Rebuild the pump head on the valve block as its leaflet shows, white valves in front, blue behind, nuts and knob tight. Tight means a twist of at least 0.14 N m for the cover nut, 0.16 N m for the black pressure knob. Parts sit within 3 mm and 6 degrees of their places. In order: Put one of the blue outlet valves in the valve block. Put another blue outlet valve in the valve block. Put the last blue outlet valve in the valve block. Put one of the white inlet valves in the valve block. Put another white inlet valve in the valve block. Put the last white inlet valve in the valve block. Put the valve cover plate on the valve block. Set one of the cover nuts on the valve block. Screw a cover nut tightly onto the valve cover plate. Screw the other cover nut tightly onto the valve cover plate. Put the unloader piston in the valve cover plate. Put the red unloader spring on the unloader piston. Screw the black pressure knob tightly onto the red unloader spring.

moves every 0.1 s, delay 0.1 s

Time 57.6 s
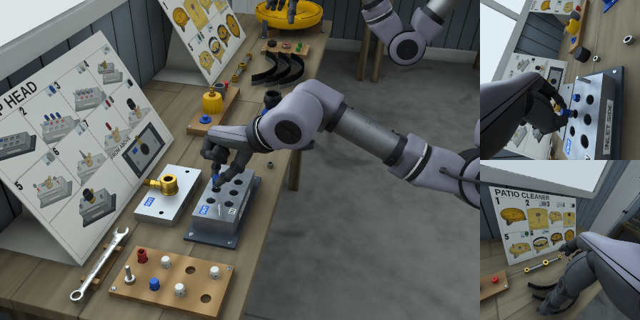C536 R528598563469594490460497591096t515488623i526605624m505606625r484606622l460602603e611613542 L488633424454587485553514417003t514468623i521444625m505455563r488457555l472460551e599612396

hold
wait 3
L499500499t506483495l500499500
hold
hold
hold
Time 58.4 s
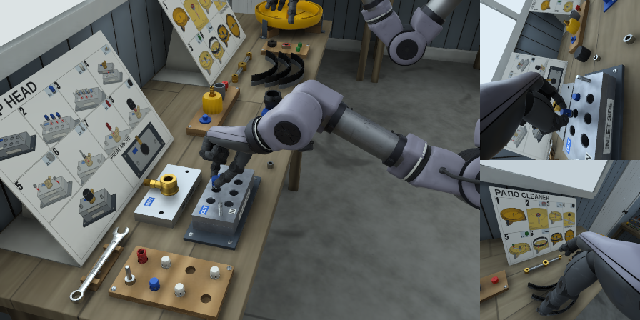C536 R528598563469594490460497591096t515488623i526605624m505606625r484606622l460602603e611613542 L488633424454587485553514417004t515468624i521444625m505455562r488457555l472460551e599612396

L501502501501500500500
L501505501502500501500
L501507501
L500507501
L500506501
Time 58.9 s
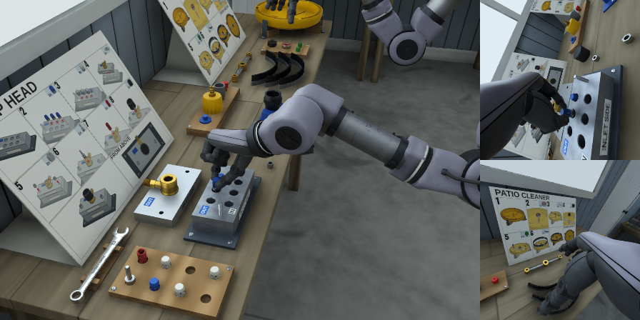C536 R528598563469594490460497591096t515488623i526605624m505606625r484606622l460602603e611613542 L488634424453587487553516417004t515468624i521444625m505455562r488457555l472459551e600612396

L500505500
L500504500
hold
L500500500
hold
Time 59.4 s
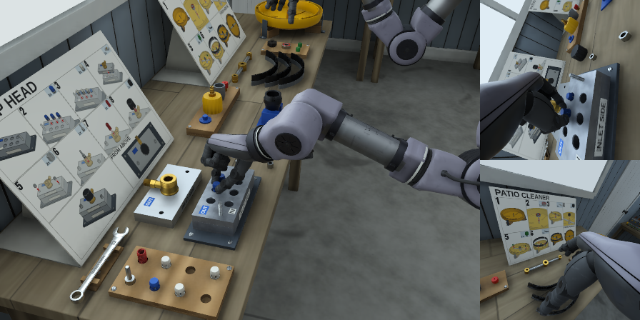C536 R528598563469594490460497591096t515488623i526605624m505606625r484606622l460602603e611613542 L488637425453587487553516417004t515468624i521444625m505455562r488457555l472459551e600613397

Lt503487496i499512495
L500499500t501496499i500504499
Lt500501500i500499500
hold
Lt500501500
Li500499500
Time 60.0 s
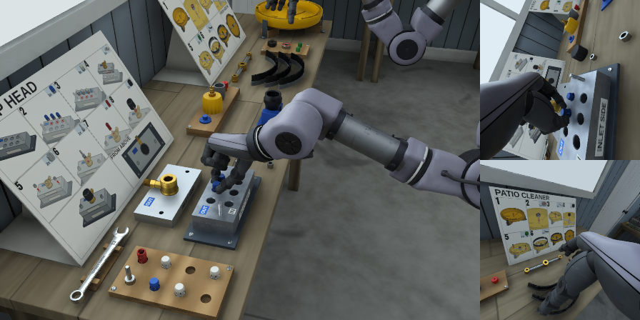C536 R528598563469594490460497591096t515488623i526605624m505606625r484606622l460602603e611613542 L488636425453587487553516417007t515470624i521442626m505455562r488457555l472459551e600613397

Lt500503500i500497500
L500499500t501507500i501491500m500501503r500501503l500501502
L500497500t500508500i501490500m500502507r500503506l501502505
L499485499t500504500m500502507r500502507l501502506
L498473495m500501507r500501506l500502505
